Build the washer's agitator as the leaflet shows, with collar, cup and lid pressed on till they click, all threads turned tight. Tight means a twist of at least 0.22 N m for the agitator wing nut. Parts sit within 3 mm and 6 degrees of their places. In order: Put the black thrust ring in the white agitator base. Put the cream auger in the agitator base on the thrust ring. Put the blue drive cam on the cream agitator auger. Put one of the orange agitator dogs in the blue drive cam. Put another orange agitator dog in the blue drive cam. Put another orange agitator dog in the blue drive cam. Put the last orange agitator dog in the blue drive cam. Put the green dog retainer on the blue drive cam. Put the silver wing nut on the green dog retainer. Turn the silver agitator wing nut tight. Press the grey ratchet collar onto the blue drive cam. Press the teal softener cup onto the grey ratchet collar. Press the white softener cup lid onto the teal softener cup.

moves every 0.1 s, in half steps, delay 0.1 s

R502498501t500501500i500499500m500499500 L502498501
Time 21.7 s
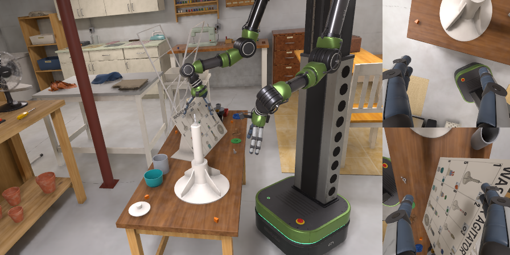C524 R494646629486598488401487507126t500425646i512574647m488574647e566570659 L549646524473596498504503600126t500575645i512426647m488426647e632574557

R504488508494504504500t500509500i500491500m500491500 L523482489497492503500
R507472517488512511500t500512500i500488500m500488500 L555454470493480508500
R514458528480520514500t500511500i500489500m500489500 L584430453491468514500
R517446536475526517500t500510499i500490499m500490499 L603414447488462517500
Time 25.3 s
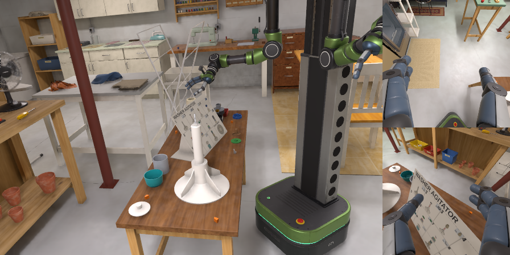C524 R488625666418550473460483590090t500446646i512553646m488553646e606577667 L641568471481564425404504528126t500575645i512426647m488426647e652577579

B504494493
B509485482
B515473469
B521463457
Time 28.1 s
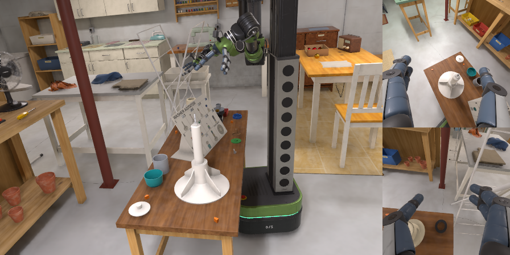C524 R474625788415550517509482598090t500446646i512553646m488553646e578577732 L512568543447563444430504571126t500575645i512426647m488426647e575577632

R502544501e500544500 L502542501e500544500
R502556501e499552502 L502556501e501552504
R503564499e499556502 L503566499e502556505
R503566499e499558502 L503568499e502558507
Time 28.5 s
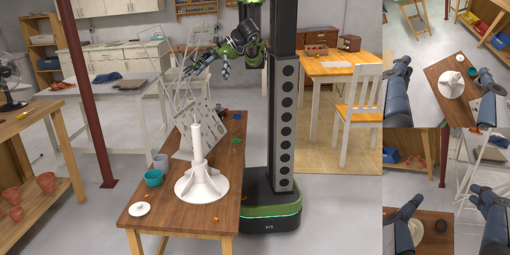C524 R474632788415550517509483598090t500446646i512553646m488553646e578582732 L512575544447563444430504571126t500575645i512426647m488426647e575582633

R502562501e499558502 L503564499e501558503
R500558500e499558502 L502560501e499558502
R500558500e500558500 L502556501e500558500
R500558500e500558500 L502556501e500558500
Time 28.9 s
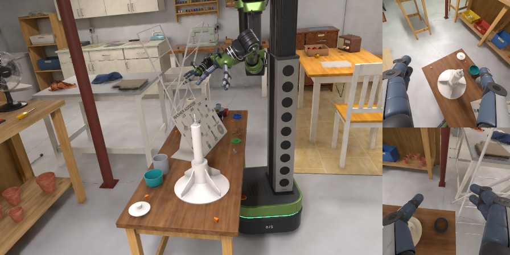C524 R474642788415550517509483598090t500446646i512553646m488553646e577591732 L512585544447563444430504571126t500575645i512426647m488426647e575591633

R502556501e500558500 L502556501e500558500
R502554501e500558500 L503556499e500558500
R502556501e500558500 L503556499e500558500
R503556499e500558500 L503556499e500558500
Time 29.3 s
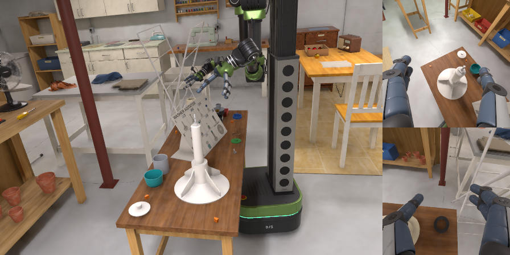C524 R474651788415550517509483598090t500446646i512553646m488553646e577601732 L512594544447563444430504571126t500575645i512426647m488426647e575600634

R503556499e500558500 L502554501e501558498
R503554499e501558498 L502554501e501558498
R502548501e501558498 L502548501e499558496
R502538501e501552498 L502540501e496554492
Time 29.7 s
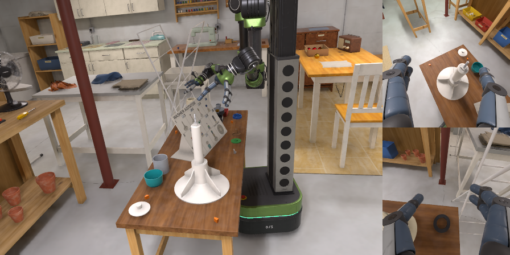C524 R474660788415550517509483598090t500446646i512553646m488553646e577609732 L512603544447563444430504571126t500575645i512426647m488426647e575609633

hold
hold
hold
hold
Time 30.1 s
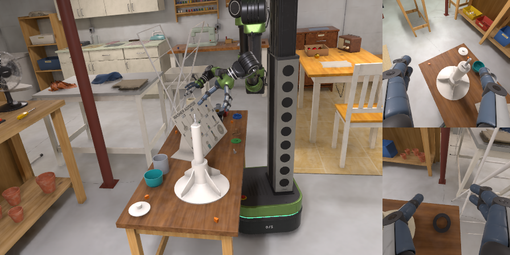C524 R474663788415550517509482598090t500446646i512553646m488553646e578616732 L512606544447563444430504571126t500575645i512426647m488426647e575616632

R507544504502496501500
R513584511504492499500
R522620510504492501500
R530630504499494504500
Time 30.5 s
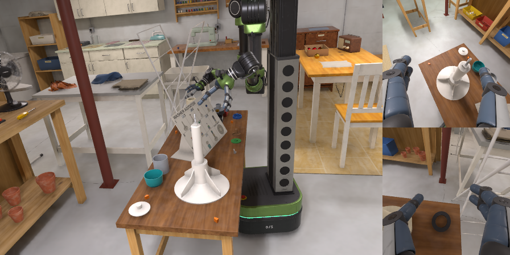C524 R475671789414550515507481598090t500446646i512553646m488553646e577616733 L512607544447563444430504571126t500575645i512426647m488426647e575616632

R535628491492498504500
R536616481488502504500
R532594475488502504500 L503500499
R524568479490504503500
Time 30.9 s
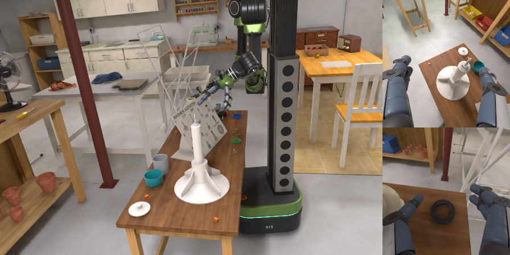C524 R480690788413548512506485599090t500446646i512553646m488553646e573616738 L512606544447563444430504571126t500575645i512426647m488426647e575616632

R516540484493502502500
hold
hold
hold
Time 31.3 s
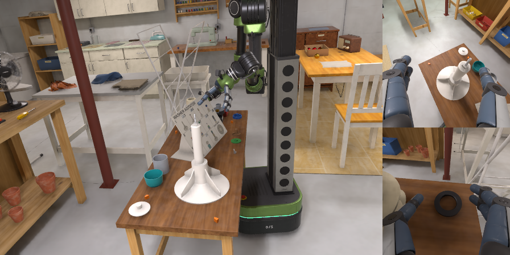C524 R482697786412547511507489599090t500446646i512553646m488553646e571616741 L512607544447563444430504571126t500575645i512426647m488426647e575616632

hold
R492522506
R482542511
R479552512
R482550511
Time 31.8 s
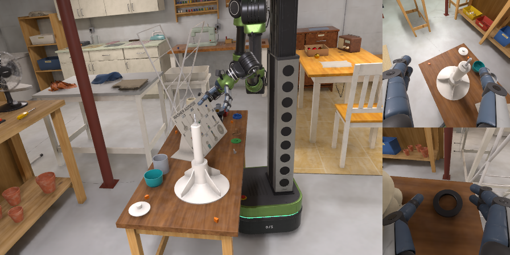C524 R481701786412547512507489599090t500446646i512553646m488553646e569616743 L512607544447563444430504571126t500575645i512426647m488426647e575616632

R492540506
R497530503
hold
hold
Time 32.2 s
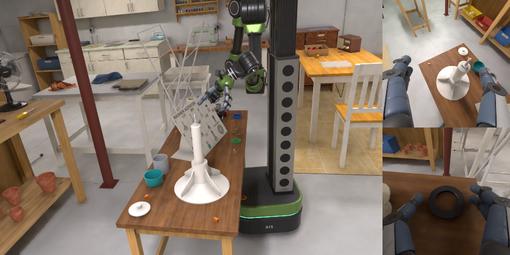C524 R479707788412547511507489599090t500446646i512553646m488553646e562614752 L512607544447563444430504571126t500575645i512426647m488426647e575616632

hold
hold
hold
Rt500499500i500501500m500482500
Rt500508500m500476500
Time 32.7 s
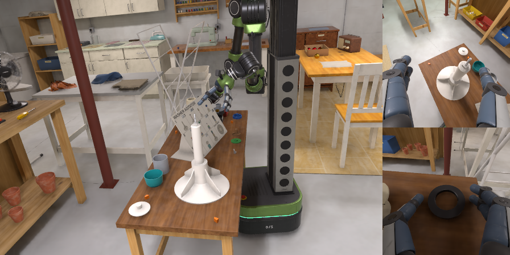C524 R479708788412547511507490599089t500446646i512553646m488553646e561614754 L512607544447563444430504571126t500575645i512426647m488426647e575616632

Rt500517499m500477500
Ri500501500m500483500
Rt500513499m500480499
Rm500478497
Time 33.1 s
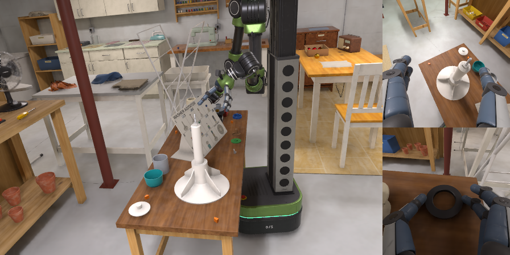C524 R479708787412547511507489599076t500453645i512554646m488538648e561614754 L512607544447563444430504571126t500575645i512426647m488426647e575616632

Rt500510500m500478497
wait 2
R500476500
R499446502498498499500
R499406502496496499500
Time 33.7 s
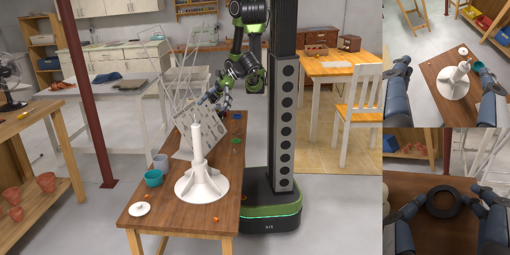C524 R479707788413547512507489599076t500452645i512554646m488537648e562614753 L512607544447563444430504571126t500575645i512426647m488426647e575616632

R499376502496492501500
R498360493496492501500
R494354485496490501500
R488356473496490501500
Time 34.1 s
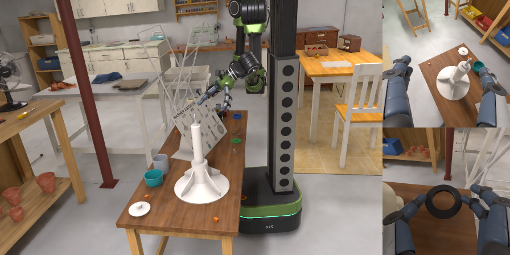C524 R478691788413548508504491599076t500452645i512554646m488536649e570616742 L512607544447563444430504571126t500575645i512426647m488426647e575616632

R481358462497490501500
R476364447497488501500
R472370435499486502500
R468378421499486502500
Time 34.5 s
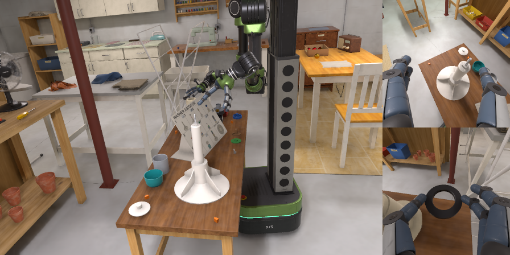C524 R476669783413549503499492600076t500452645i512554646m488536649e576616734 L512607544447563444430504571126t500575645i512426647m488426647e575616633

R467386412499484502500
R466396404499484502500
R466402397499482502500
R466408391501482503500
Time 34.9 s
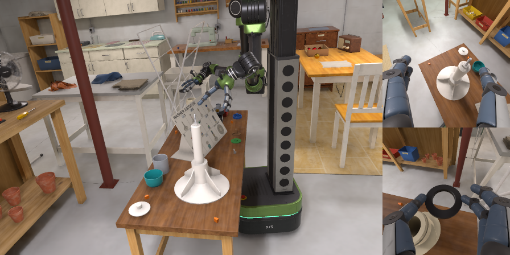C524 R471651770413549496491492599076t500452645i512554646m488536649e580616730 L512607544447563444430504571126t500575645i512426647m488426647e575616633

R464410388501482503500
R465414386501482503500
R466416385501482503500
R466418385501480503500
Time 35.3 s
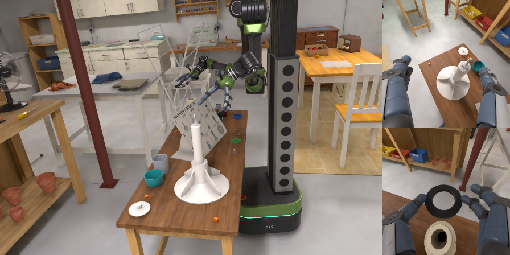C524 R465637752413549489482491598076t500452645i512554646m488536649e583616730 L512607544447563444430504571126t500575645i512426647m488426647e575616633

R466422391501482503500
R475440419501486503500
R486466455499492502500
R498486482
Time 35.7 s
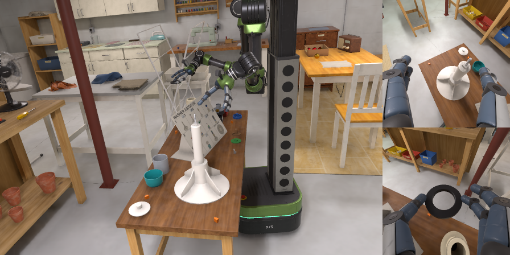C524 R460625735414548482474490596076t500452645i512554646m488536649e582616733 L512607544447563444430504571126t500575645i512426647m488426647e575616632

hold
hold
hold
hold
hold
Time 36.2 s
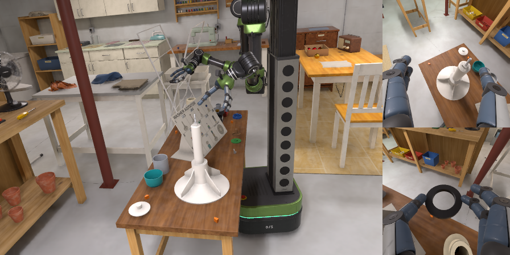C524 R459624733414548480472490596076t500452645i512554646m488536649e581616733 L512607544447563444430504571126t500575645i512426647m488426647e575616632

hold
R501500503
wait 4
R502498501 B497506505
B493515514
B487527525
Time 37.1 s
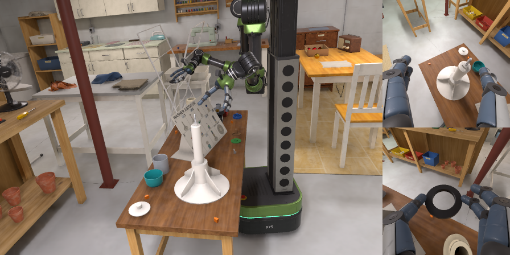C524 R459624732415548479472491595076t500452645i512554646m488536649e581616733 L512606543447563444430504571126t500575645i512426647m488426647e575616632

B482537534
B477547542
B473553548
B470558552
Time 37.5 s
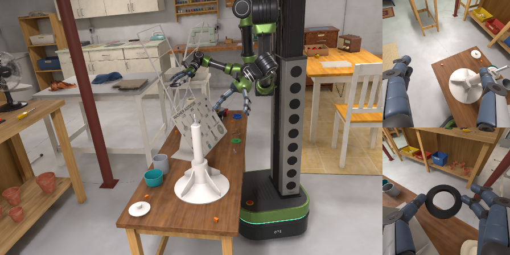C524 R462624705417548471463491592076t500452645i512554646m488536649e584616717 L532607522452563439423504564126t500575645i512426647m488426647e587616616

B469559554
B469559555
B470557553
B473553549
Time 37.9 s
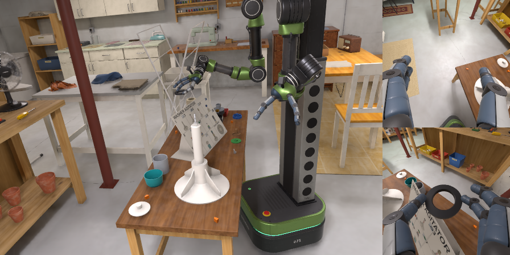C524 R473624660422548459449490586076t500452645i512554646m488536649e591616691 L571607490462563433414504552126t500575645i512426647m488426647e610616592

B476546543
B481538535
B486529526
B492517516
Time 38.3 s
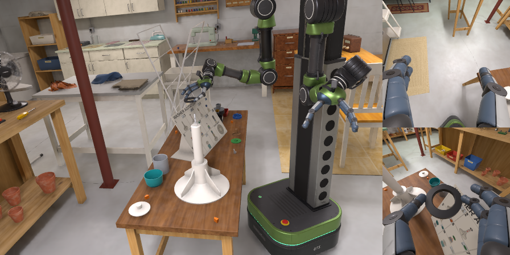C524 R487623625428548450439490578076t500452645i512554646m488536649e600616671 L606607468471563428409504540126t500575645i512426647m488426647e631616575

hold
hold
hold
hold
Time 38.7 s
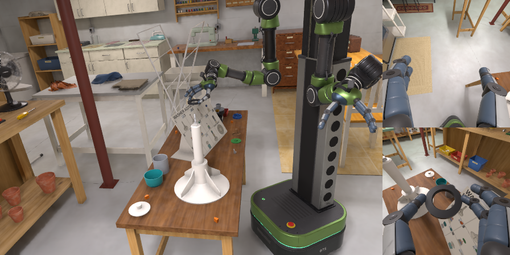C524 R491624618429548448437490577076t500452645i512554646m488536649e602616666 L614607465473563427408504538126t500575645i512426647m488426647e636616572

hold
hold
hold
hold
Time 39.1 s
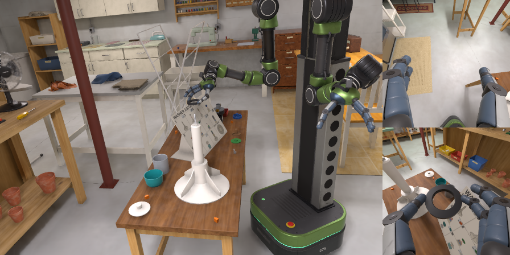C524 R490624618429548448437490577076t500452645i512554646m488536649e602616667 L613607465473563427407504538126t500575645i512426647m488426647e636616571

hold
R506488458500494500500
R511476413500488500500
R516464372501482503500
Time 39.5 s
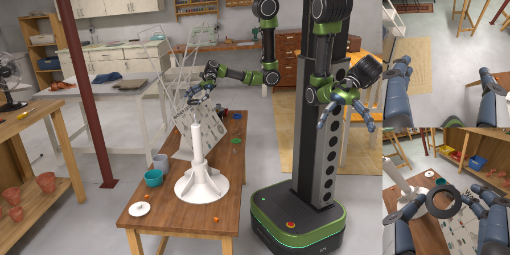C524 R490624617430548447436490576076t500452645i512554646m488536649e602616667 L613607465473563427407504538126t500575645i512426647m488426647e636616571

R519460359501480503500
R520458355501478503500
R521456353499478502500
R521456353499478502500
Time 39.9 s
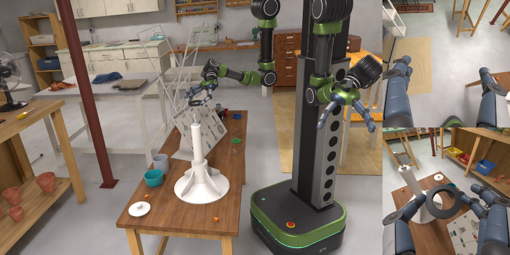C524 R493618597434548441429489570076t500452645i512554646m488536649e595616666 L613607465473563427407504538126t500575645i512426647m488426647e636616571

R520458355500480500500
R518460360500480500500
R517462371500482500500
R516468393499484502500
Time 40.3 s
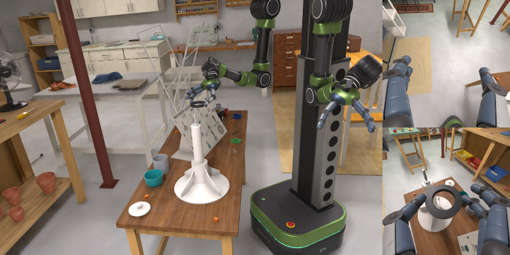C524 R496612574441548435422488562076t500452645i512554646m488536649e585616660 L613607465473563427407504538126t500575645i512426647m488426647e636616571

R512476422499488502500
R509484455
R505492479
hold
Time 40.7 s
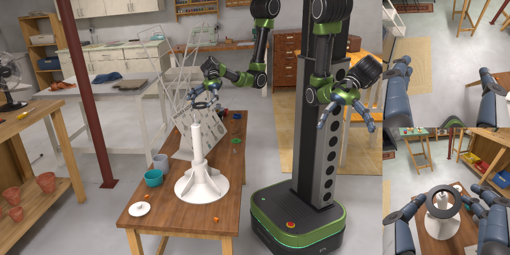C524 R498608559445547431418488556076t500452645i512554646m488536649e578614654 L613607465473563427407504538126t500575645i512426647m488426647e636616571

hold
hold
R478502471
R459510446503500499500
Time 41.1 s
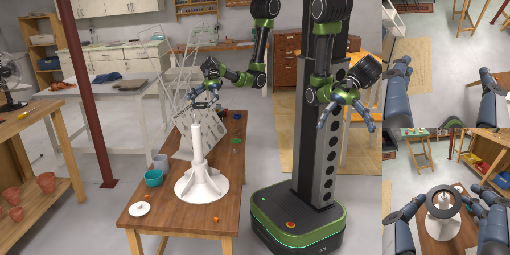C524 R498608558446547430418488556076t500452645i512554646m488536649e578614653 L613607465473563427407504538126t500575645i512426647m488426647e636616571

R452534437
R463560449
R478584471
R491592489
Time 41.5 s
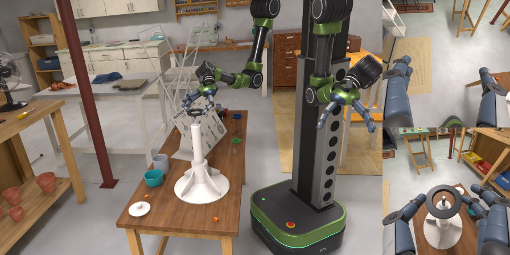C524 R491614548446548431418488556076t500452645i512554646m488536649e572612648 L613607465473563427407504538126t500575645i512426647m488426647e636616571

R500592500
R501590503
R501600503
R501614503
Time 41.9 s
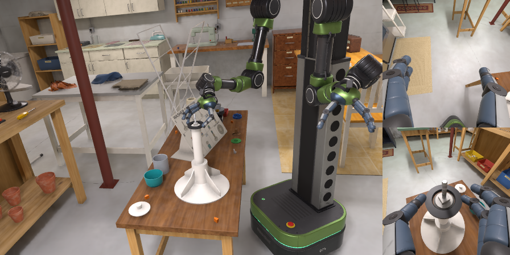C524 R491628548446548431418487556076t500452645i512554646m488536649e573612649 L614607465473563427407504538126t500575645i512426647m488426647e636616571

R501626503
R501632503
R501634503
R501632503
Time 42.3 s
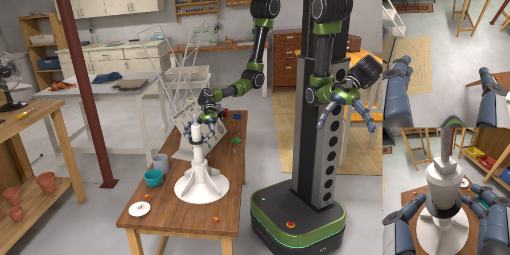C524 R491648547446548431418488556076t500452645i512554646m488536649e574612650 L613607465473563427407504538126t500575645i512426647m488426647e636616571

R501624503
R501608503
R501582503
R503556503
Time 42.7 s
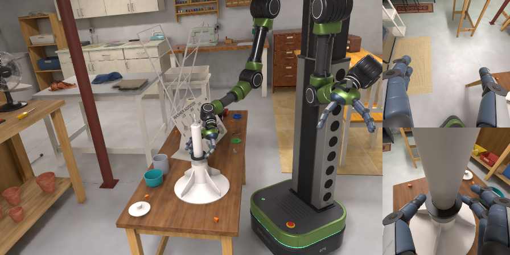C524 R491667548446548431418488556076t500452645i512554646m488536649e571611647 L613607465473563427407504538126t500575645i512426647m488426647e636616571

R504532501
hold
hold
hold
